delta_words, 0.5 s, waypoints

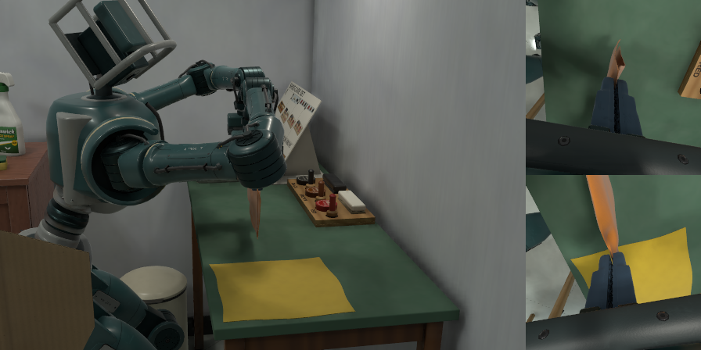R -9 416 1299, 0 100 0, 99 0 11, 2. L -30 418 1503, 0 100 0, 99 0 11, 2. Base. Camera 584, 0 29 96, 100 -1 0

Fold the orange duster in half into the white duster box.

R right 0 tipaway 0 close 2 L right 0 close 2 B500500500
